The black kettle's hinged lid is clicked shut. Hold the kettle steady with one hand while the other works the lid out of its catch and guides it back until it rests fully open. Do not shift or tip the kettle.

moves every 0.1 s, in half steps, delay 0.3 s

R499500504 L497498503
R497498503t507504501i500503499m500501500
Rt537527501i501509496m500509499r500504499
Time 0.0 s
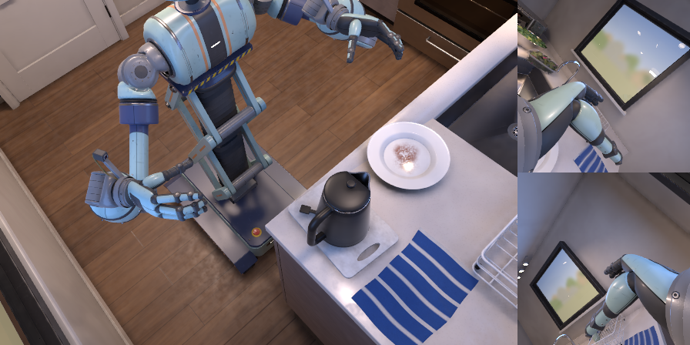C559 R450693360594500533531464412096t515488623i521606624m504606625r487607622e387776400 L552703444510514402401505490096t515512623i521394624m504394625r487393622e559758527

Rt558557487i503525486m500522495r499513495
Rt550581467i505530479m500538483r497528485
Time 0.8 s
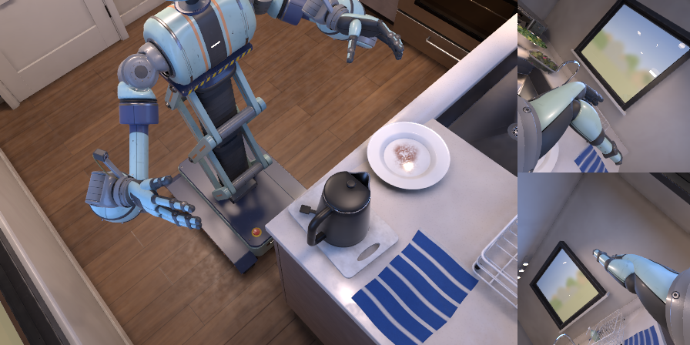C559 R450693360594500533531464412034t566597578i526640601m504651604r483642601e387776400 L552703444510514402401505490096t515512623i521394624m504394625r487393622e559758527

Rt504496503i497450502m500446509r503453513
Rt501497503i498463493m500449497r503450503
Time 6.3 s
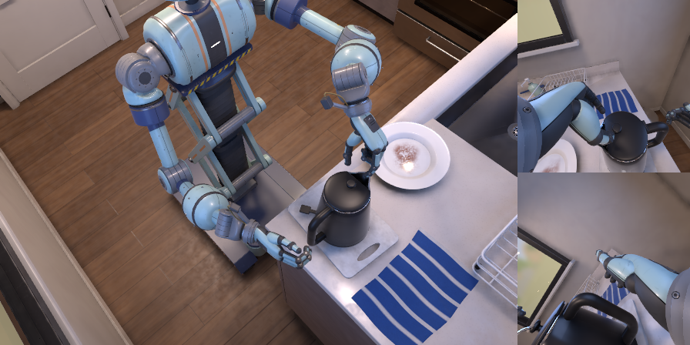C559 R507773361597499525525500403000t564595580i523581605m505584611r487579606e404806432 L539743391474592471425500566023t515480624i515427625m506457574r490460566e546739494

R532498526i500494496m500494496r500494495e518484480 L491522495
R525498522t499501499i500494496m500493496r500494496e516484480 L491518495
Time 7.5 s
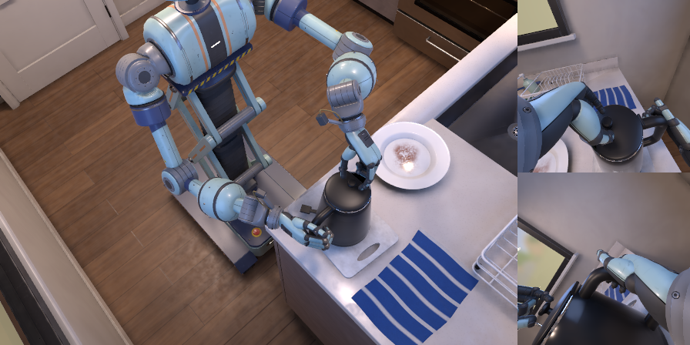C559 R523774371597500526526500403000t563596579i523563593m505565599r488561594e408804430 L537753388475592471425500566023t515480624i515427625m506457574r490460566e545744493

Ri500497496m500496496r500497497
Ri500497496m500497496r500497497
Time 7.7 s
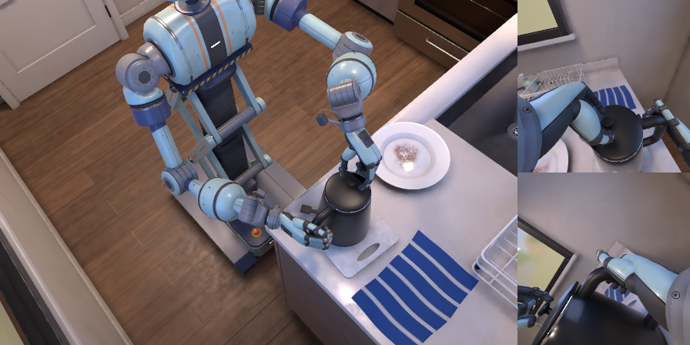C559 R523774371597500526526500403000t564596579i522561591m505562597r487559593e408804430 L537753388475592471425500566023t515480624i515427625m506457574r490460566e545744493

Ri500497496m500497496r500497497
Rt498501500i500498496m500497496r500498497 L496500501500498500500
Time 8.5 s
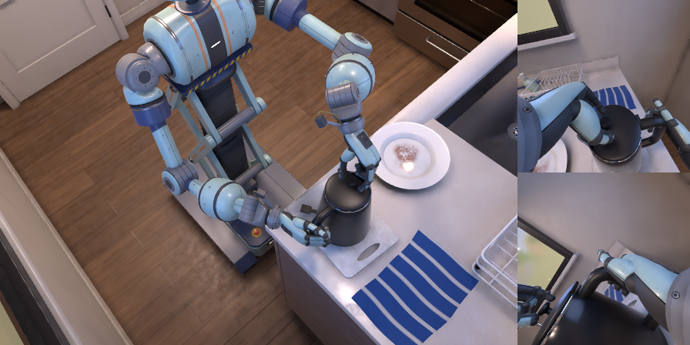C559 R523774371597500526526500403000t561598579i522555583m505554586r488553585e408804430 L536754387475592471424500565023t515480624i515427625m506457574r490460566e544745492

Rm500499499 L497506503
L497508503
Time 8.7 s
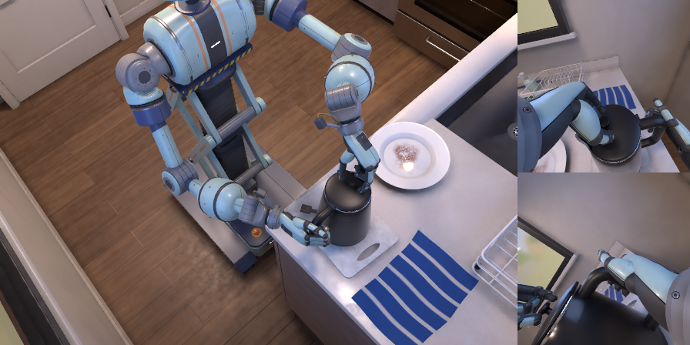C559 R523774371597500526526500403000t561597579i522555583m505554586r488553585e408804430 L536755386475592471424500564023t515480624i515427625m506457574r490460566e544745492

Rr500499499 L497510503
L497498503
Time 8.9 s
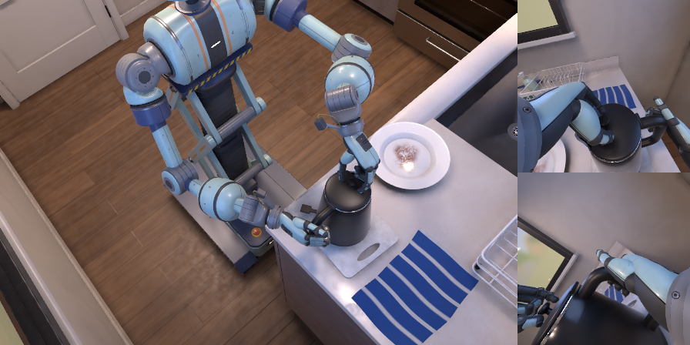C559 R523774371597500526526500403000t564596579i522555583m505554585r488552584e408804430 L536756387475592471424500565023t515480624i515427625m506457574r490460566e544746492

Rm500500499 L498498501
hold
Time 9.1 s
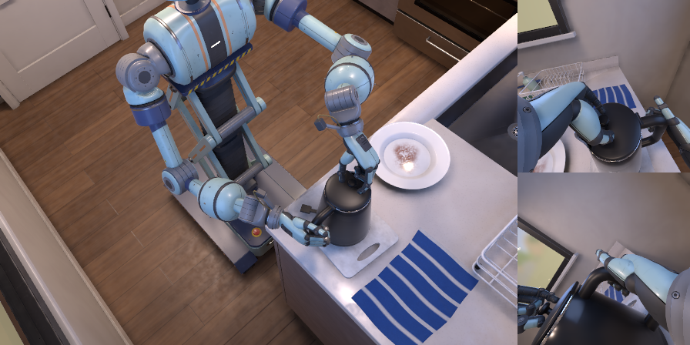C559 R523774371597500526526500403000t565596580i522555583m505553584r488552584e408804430 L536756387475592470424500565023t515479624i515427625m506457574r490460566e544746493

Rr500500499
hold
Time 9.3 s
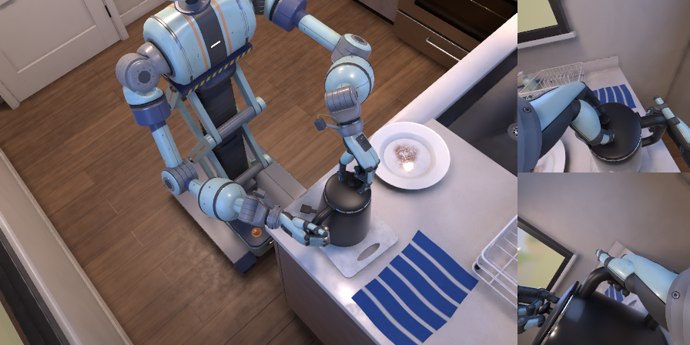C559 R523774371597500526526500403000t565596580i522555583m505553584r488551583e408804430 L536756387475592471424500565023t516479624i515426625m506457574r490460566e544746493

hold
Rm500500499r500499499 Lt500498500i500503500
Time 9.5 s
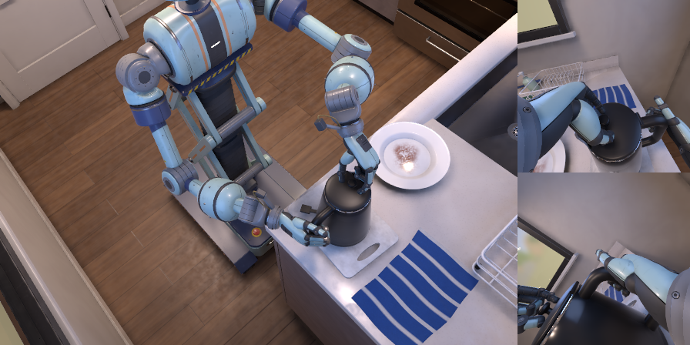C559 R523774371597500526526500403000t565596580i522555583m505553583r488551583e408804430 L536756387475592471424500565023t515480624i515426625m506457574r490460566e544746492

Ri500499498m500499498r500499498 Lt500494500i500506500
Ri500499497 Lt500491500i500509500
Rm500499497r500499497 Lt499489500i500511500
Ri500498497m500499497 Lt499489500i500510500
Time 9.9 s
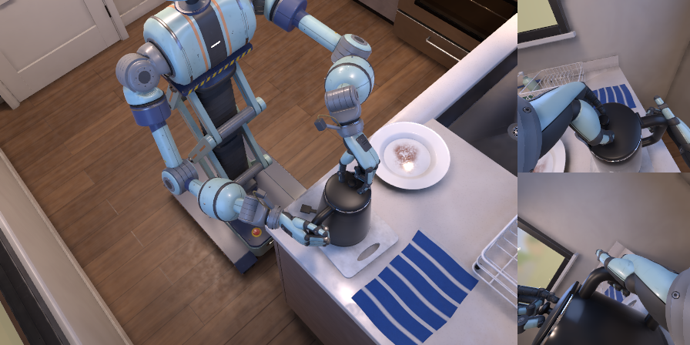C559 R523774371597500526526500403000t565596580i522555583m505553583r488550582e408804430 L536756387475592471424500565022t515479624i515428625m506457574r490460566e544746492

Rm500499497r500499497 Lt500488497i501512497m500500499r500500499
Rm500499497 Lt502475490i505525489m500500497r500500497
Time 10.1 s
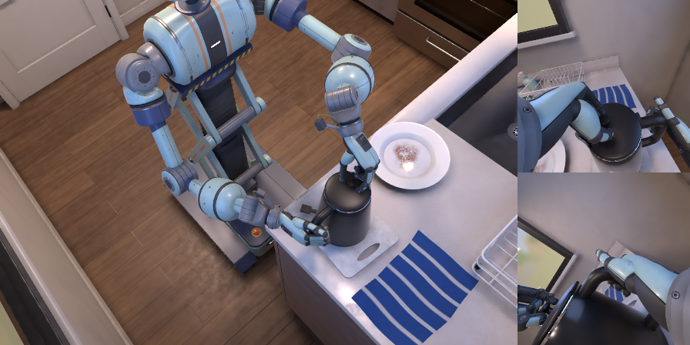C559 R523774371597500526526500403000t565596579i522554582m505552582r488550581e408804430 L536756387475592471424500565014t516474624i515433626m506457574r490460566e544746492

Ri500499497m500499497r500499497 Lt504464482i508535480
Ri500498496m500499497r500499497 Lt503464482i507534481m500500497r500500497
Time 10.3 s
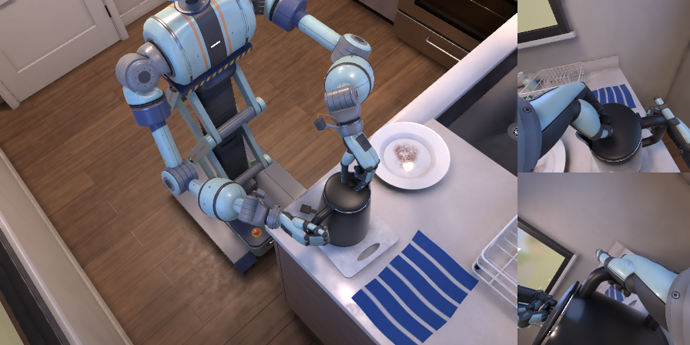C559 R523773371597500526526500403000t565596579i522554582m505552581r488549579e408804430 L536756387475592471424500565007t516470625i515438626m506457574r490460566e544746492

R499498504499500502500m500499496r500499497 Lt503464482i507535480m500500497r500500497
Ri500498496r500499497 Lm500500497
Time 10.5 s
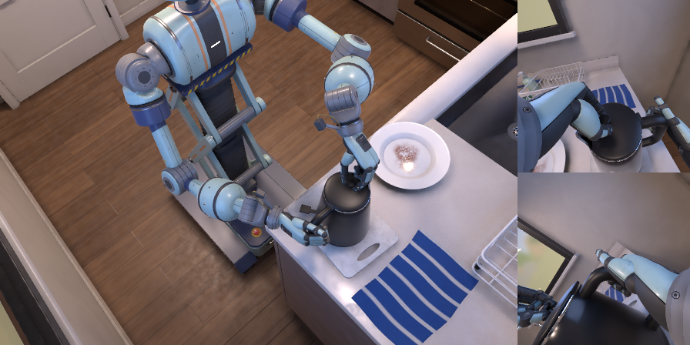C559 R523773371597499526526500403000t565596579i522553581m505551580r488549578e408804430 L536756387475592471424499565005t516468624i516440625m506456573r490460564e544746492

Rm500499496r500499497 Lm500500497r500500497
Ri500498496m500499496r500499496
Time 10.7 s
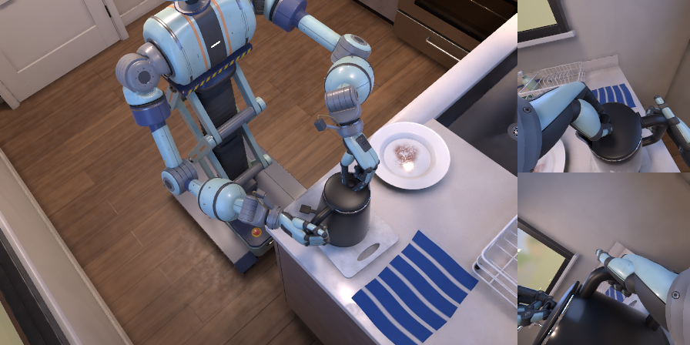C559 R523773371597499526526500403000t565596579i522553581m505551580r488549578e408804430 L536756387474592471424499565004t517467624i516441625m506456571r490460563e544746492

Rm500499496 Lm500500497r500499497
Rm500499496
Ri500498496m500499496r500499496 Li507535481m500500497r500499498
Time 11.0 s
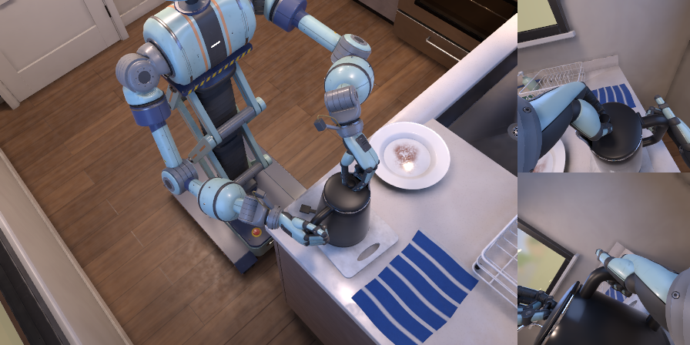C559 R523773371597499525525500403000t565596579i522552580m505551579r488548577e408805430 L536756387475592471424499565003t517467623i516440625m506456568r490460560e544746492

hold
Rm500499496 L499498504498498499500t502465483i507534481m500499498r500499498
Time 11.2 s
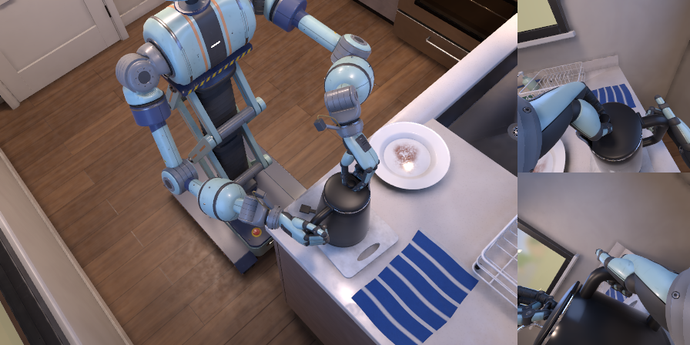C559 R523773371597499525525500403000t566596579i522552580m505550579r488548576e408805430 L536756386475592471424499565003t517467623i516440625m506456567r490459558e544746492

Rr500499496
hold
R499502504498500506500m500499496 Lt502466484i507533482m500500499r500499500
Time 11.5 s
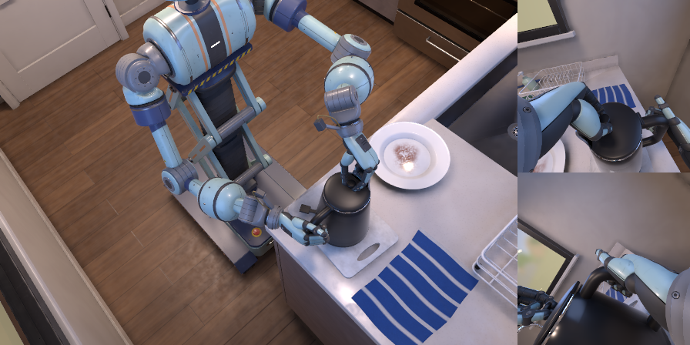C559 R523773371597498525525500403000t566596579i522552580m505550578r488547575e408805430 L536756386475592471424499565003t517467623i516440625m506456565r490458557e544746492

R499506504492500512500r500499496
R499510502489500518500 L501498502499500498500
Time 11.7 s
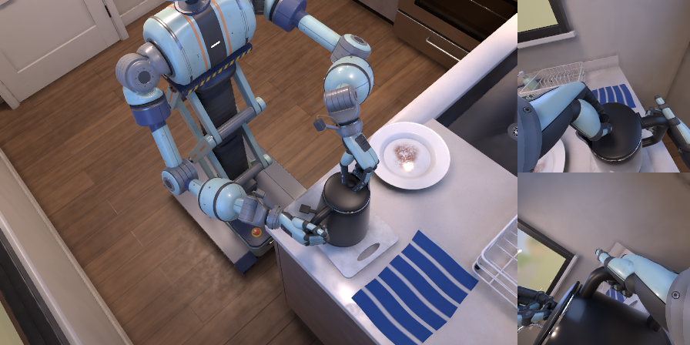C559 R523773371597498525525500403000t566596579i522552580m505550578r488547575e408805430 L536756387475592471423499564004t517467623i516440625m506455564r490458556e544746492

R499514502488500520500m500499495 L499496502
R499518502488498520500 L500494500501500496500
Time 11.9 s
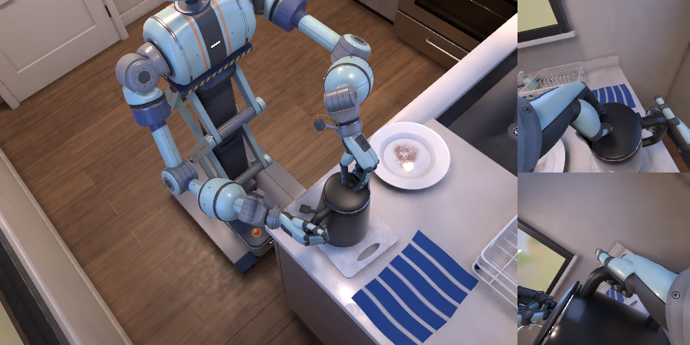C559 R523773371597499525525499403000t566596579i522552580m505550578r488546575e408805430 L536756387475592471423499564004t517467623i516440625m506455563r490457556e544746492

R499520504488498520500 L500490500502500494500
R501522502488500520500 L500488500502500494500
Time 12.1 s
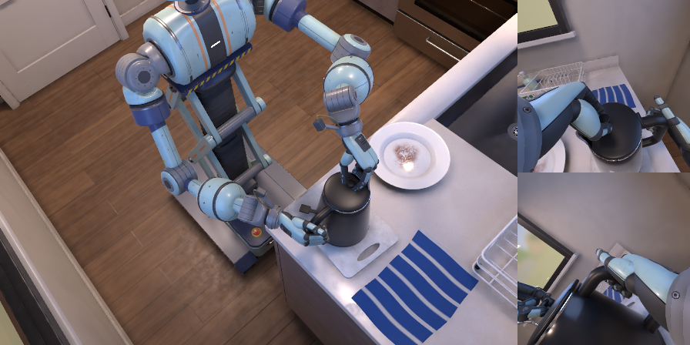C559 R522774371597505525525496403000t565596578i522552580m505549579r488546577e408804430 L536756387475592471423500564004t517467623i516440625m506455563r490457556e544746492

L498484499502500494500
L496478499502500492500
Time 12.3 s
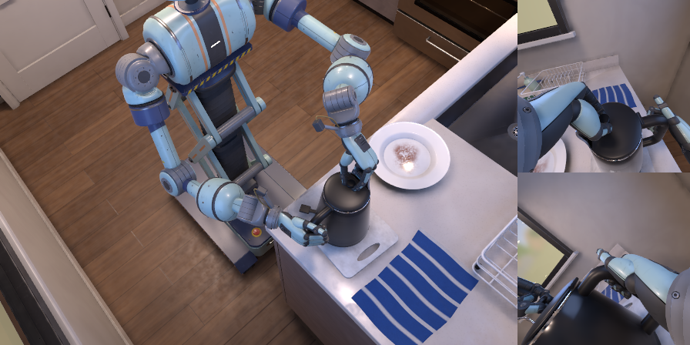C559 R522775371596509525526494404000t564597578i522552580m505549580r488545578e407804429 L535756386476593472423500564004t517467623i516440625m506455563r490457556e543746492

R501520504 L492472498503500488500
L490468497504500487500t503467484
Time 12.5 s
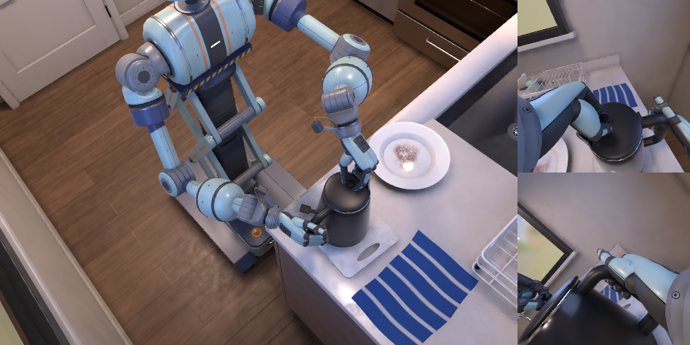C559 R522775370596511524525492404000t563598577i522552580m505549581r489545580e407803428 L536756386478594473423500564004t516467623i516440625m506455563r490457556e543745491

L489478495509500484500
L488476492512502480500
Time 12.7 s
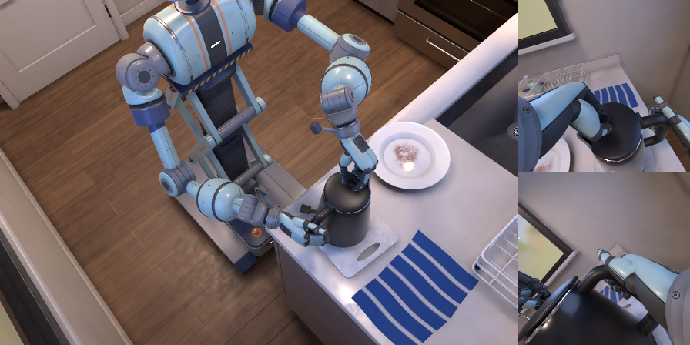C559 R522775370596512524525492404000t563598577i522552580m505549581r489545580e407803428 L535753386481595474424502564004t516467623i516440625m506455563r490457556e542743490

L482472489513502477500
L479470488513502477500
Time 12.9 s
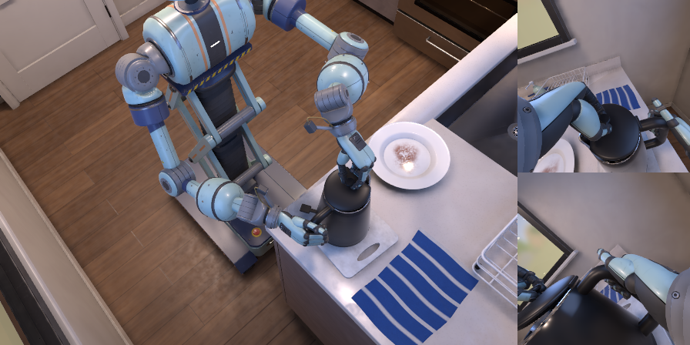C559 R522775371596511524525492404000t563598577i522552580m505549581r489545580e407803428 L534751385486596477424504564004t515467623i516440625m506455563r490457556e541740488

L475472485515502477500
L474474482515502475500
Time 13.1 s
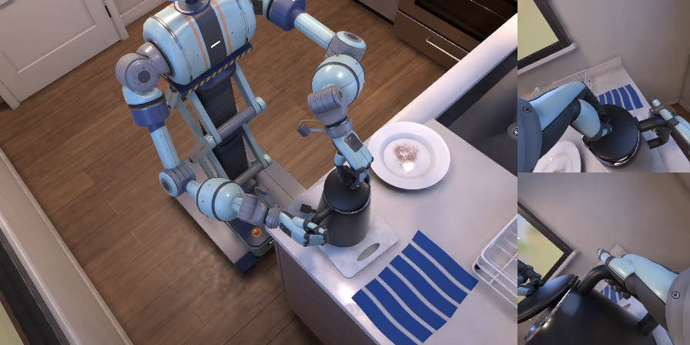C559 R522775371596512524525492404000t563598577i522552580m505549581r489545580e407803428 L533748384493598482425507565004t516467624i516440625m506455563r490457556e538736485

L471478479515504475500e438446462
L470482481514504479500e438446468
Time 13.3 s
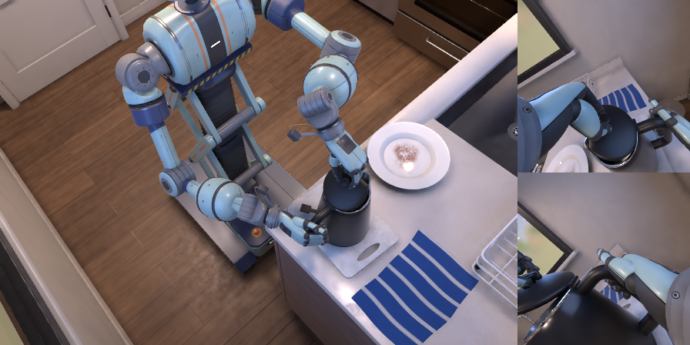C559 R522775371596512524525492404000t563598577i522552580m505549581r489545580e407803428 L531746382502599488426509566003t516467623i516441624m506455563r490457556e534732481

L473486484514504481500t504466483e436456469
L475490485513504483500e433468473
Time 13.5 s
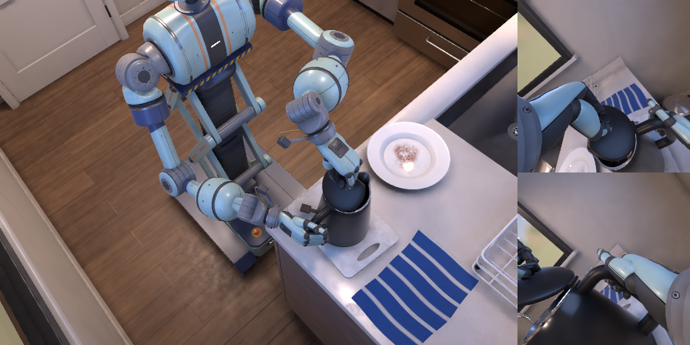C559 R522775371596512524525492404000t563598577i522552580m505549581r489545580e407804428 L528743380511599494427512568003t516467624i516441624m506455563r490457556e529727477

L475492485511504484500e432478470
L478494490510504488500e437488474
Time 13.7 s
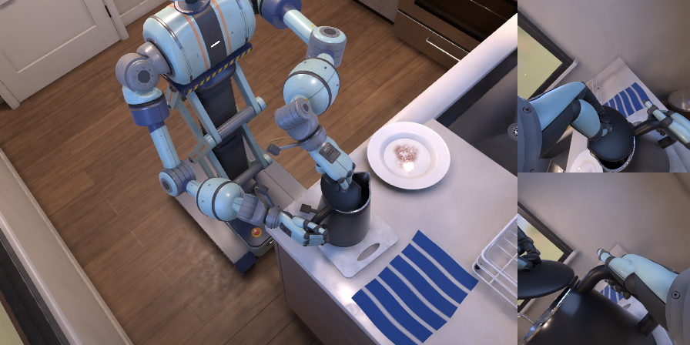C559 R522775371596511524525492404000t563598577i522552580m505549581r489545580e407803428 L526742378519598500429514569003t516467624i516441624m506455563r490457556e523720475

L483494493507502491500e444494478
L487494496506502493500e447498481
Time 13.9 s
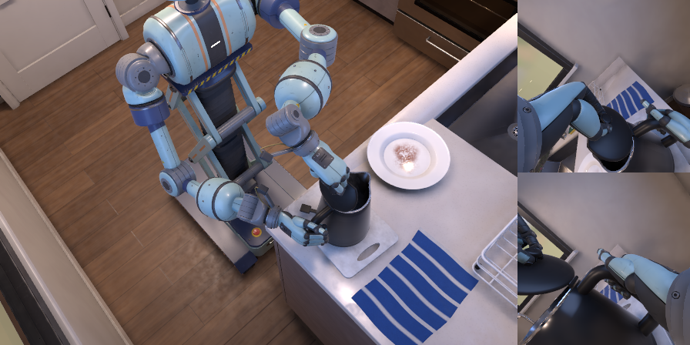C559 R522775371596512524525492404000t563598577i522552580m505549581r489545580e407804428 L523741376526597504431515571002t516466623i516443624m506455563r490457556e518716472

L488496499506502493500t503467484i506529484
L491496502
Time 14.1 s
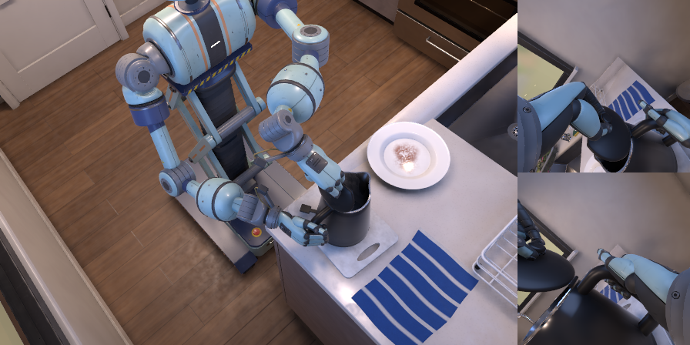C559 R522775371596512524525492404000t563598577i522552580m505549581r489545580e407803428 L522741375530595507433516572002t516466623i516443624m506455563r490457556e513714470

L493494502501500498500
Lt503469485i506528485
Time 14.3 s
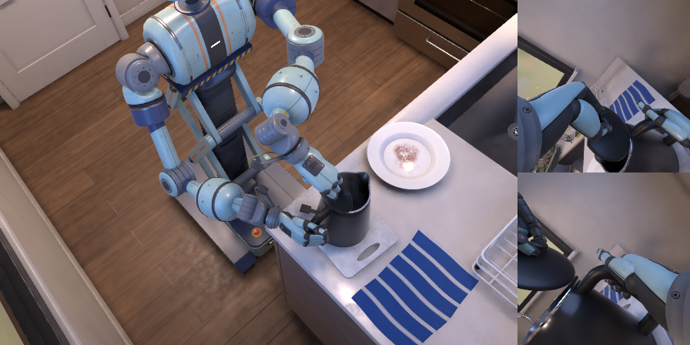C559 R522775371596512524525492404000t563598577i522552580m505549581r489545580e407803428 L521741374533594509434516573002t516466623i516443624m506455563r490457556e509713469

hold
L495494505i506527486
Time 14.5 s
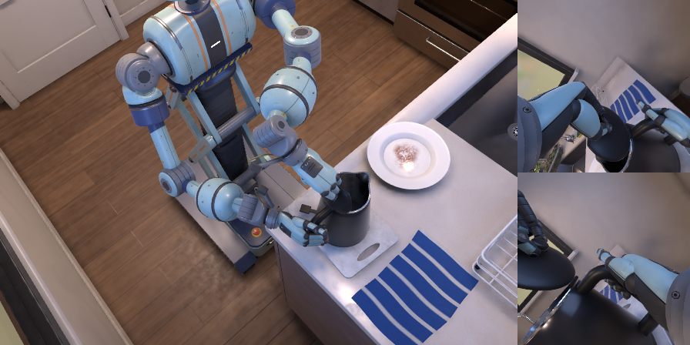C559 R522775371596512524525492404000t563598577i522552580m505549581r489545580e407803428 L520741374534593510434516573002t516466623i516443624m506455563r490457556e507713469

hold
hold
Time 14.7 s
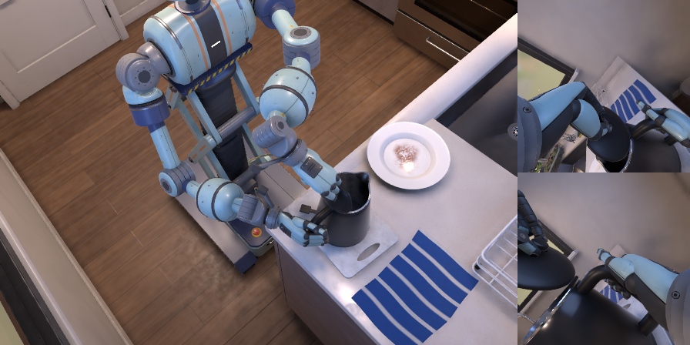C559 R522775370596512525526492404000t563598577i522552580m505549581r489545580e407803428 L520741374534593510434516573002t516466623i516443624m506455563r490457556e507713468

L498500506500500500500
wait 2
L498500506
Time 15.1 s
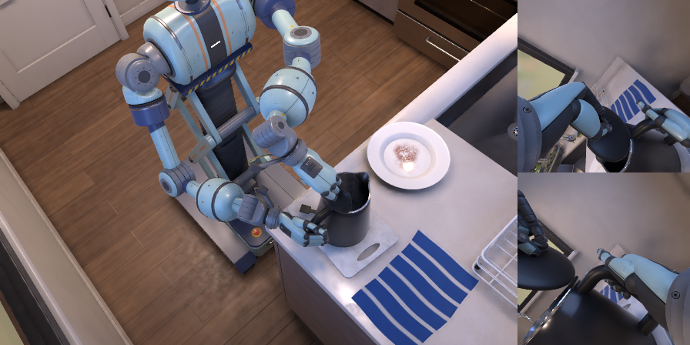C559 R522775371596512525526492404000t563598577i522552580m505549581r489545580e407803428 L520741374534593510434516573002t516466623i516443624m506455563r490457556e507713468

L498502506
hold
hold
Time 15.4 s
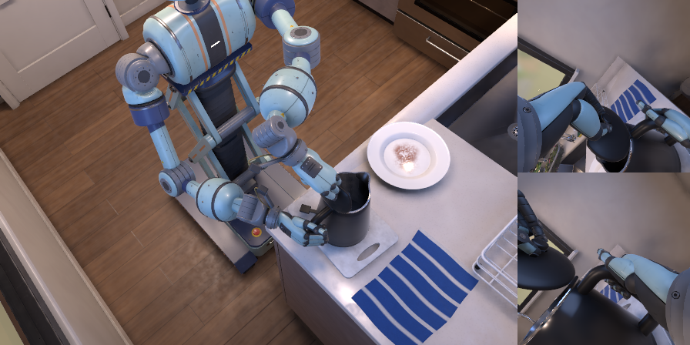C559 R522775371596512525526492404000t563598577i522552580m505549581r489545580e407803428 L520741374534593510434517573002t516466623i516443624m506455563r490457556e507713468

hold
R501516502499500510500 Lt502475490i504523490
R501512504502500507500 Lt501490497i502509497
R501508504506500502500 Lt500501500i499500500
R501502502507500496500t501498501m500499494r500499495 Li499500500
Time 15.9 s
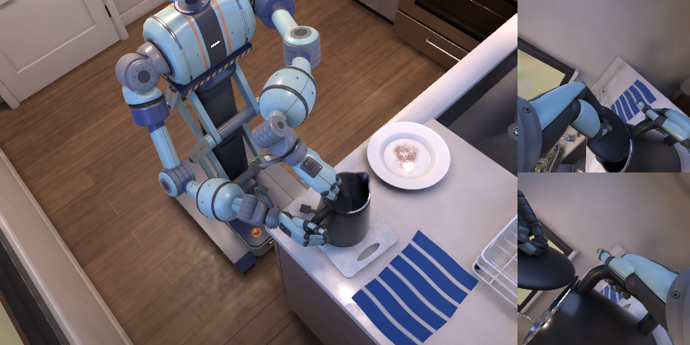C559 R522775371596512525526492404000t563598577i522552580m505549581r489545580e407803428 L520741374534593510434517573002t516466623i516443624m506455563r490457556e507713468

R501500502509500496500i500502504m500502504r500503503 Lt500501500i500499500
R501496504507500496500t500499501i500511515m500513520r499512517 Li500499500
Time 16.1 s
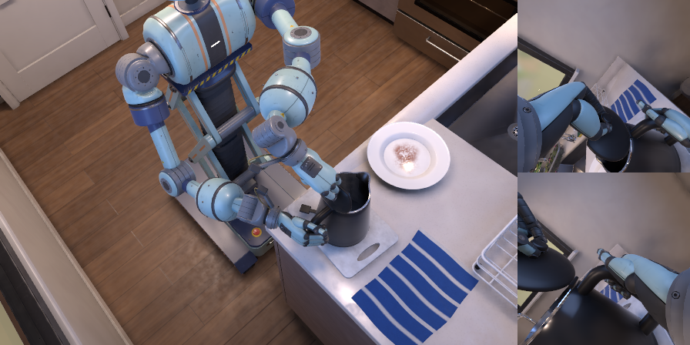C559 R522775371596510525526493404000t564598577i522552580m505549580r488545579e407803428 L520741374534593510434517573002t517466623i517443624m506455563r490457556e507713468

R501496504505500497500t500499502i501523522m500533530r498531527 Lt500502500i499497500
R503494505505500497500t499500502i501525518 L498500506t500507500i499491500m500500502r500501502
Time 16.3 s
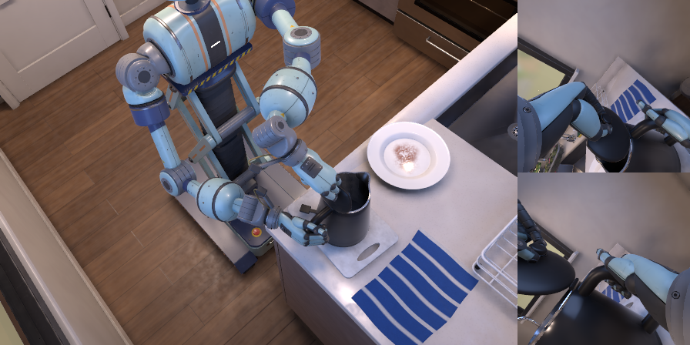C559 R522774371597505525526496403000t565597578i522551580m505549579r488545577e407804429 L520741373534593510434517573004t516468624i516442624m506455563r490457556e507713468

L495494505t499512500i499484500m500503504r500502506
Ri500509503m500508503r500508502 L493486504498502501500t499512501i499483501m500501507r500503507
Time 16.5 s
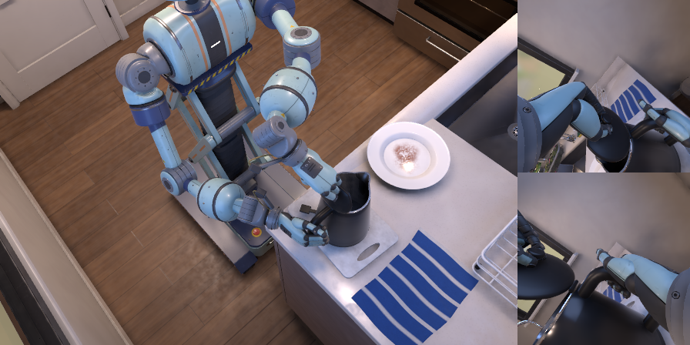C559 R522774371597502525525499403000t565596578i522554586m505552587r488548584e407804430 L521741374534593510434517573005t516468624i516442624m506455563r490457556e507713468

Rt497501501 L491478504496502505500t500506501i500492501m500500506r500502506
L490474506496500507500i500499501m500499506r500501504
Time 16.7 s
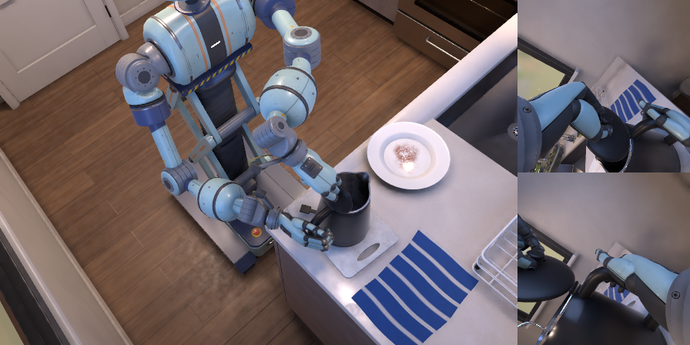C559 R522774370597500525525500403000t566595579i523572602m505576609r487570603e408804430 L521742373534593510434516573009t516471624i516439624m506455563r490457556e507713468

Rt498501500m500501500 L488468507493500509500m500500505r500500503
R499498504t498501500 L486460506491500510500e481478503
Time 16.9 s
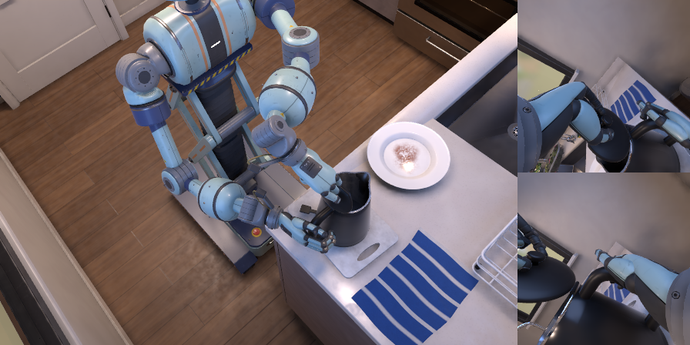C559 R522773371597501525525500403000t566595580i523579604m505582610r487576605e408804430 L520740373534594509434517573022t515479624i515427625m507458567r490459561e506712468

R494498500 L484454512488500511500e490474506
R485498496t498501499 L482448518488500513500t499500500e500476508
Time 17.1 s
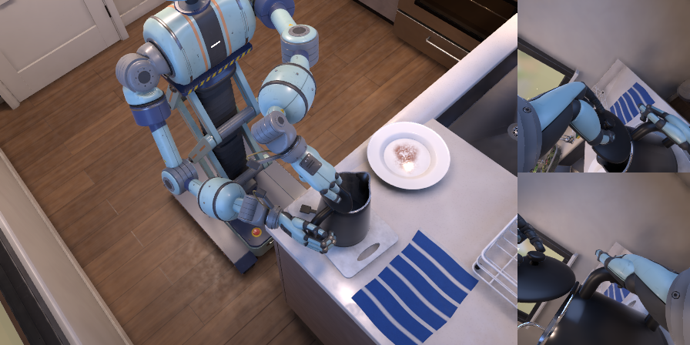C559 R522773371597501525525500403000t565595580i523580605m505584611r487578605e408804430 L519737373532595508434516573026t515481625i515425625m507457571r490460564e505711468

R467494484 L481452522488500513500e506476510
R449490475t501500500 L480452526488500513500e510472515
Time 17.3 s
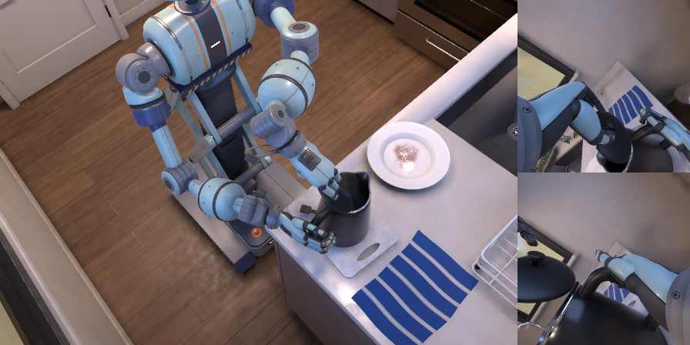C559 R522774370597501525525500403000t564595580i523581605m505584611r487578605e408804430 L517733372528596505433516573025t516481625i515426626m507457574r490460566e505708469

R428490467t502499500 L479456531490502514500e516476517
R413484463 L479458536490502514500e522482519
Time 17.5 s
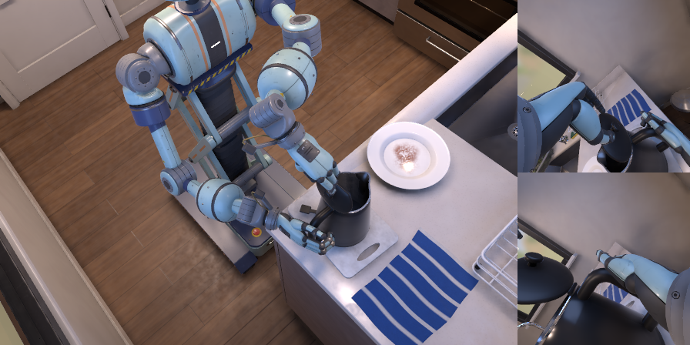C559 R521774370597501525525501403000t563596580i523581605m505584611r487578605e407804429 L516728373523597500432516572025t516481625i515426626m507457574r490460566e507704471

R406480463 L481460538488500513500e525482522
R409480468 L482464541488500513500e527482522
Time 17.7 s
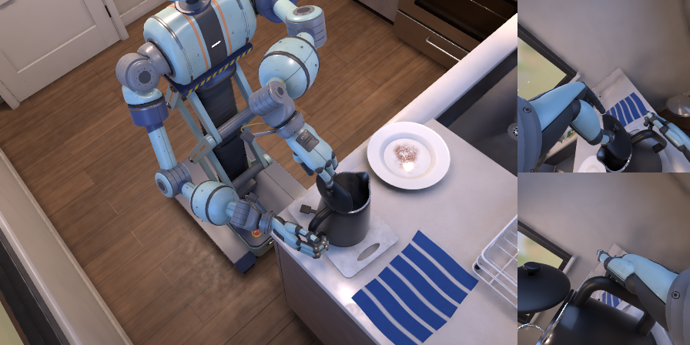C559 R516773367597501525525500403000t563596580i523581605m505584611r487578605e402804427 L514722375519598496431516571025t515481625i515426626m507457574r490460566e510699474

R433482481 L486474534493500510500e517492513
R457486490 L492484523496500505500e508502502
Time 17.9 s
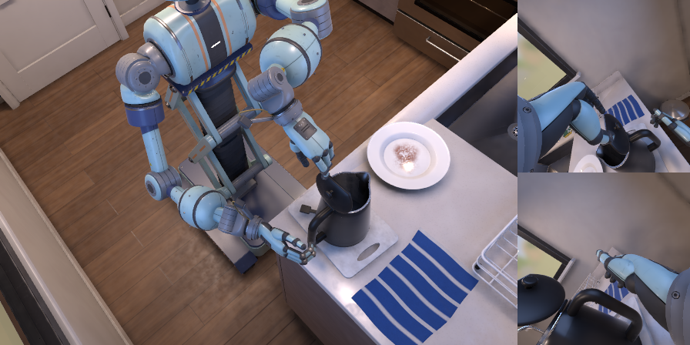C559 R507772362597501525525500403000t564596580i523581605m505584611r487578605e393802424 L511718379514599492431516571025t515481625i515426626m507457574r490460566e514696478

R480494496
L499498504499500502500
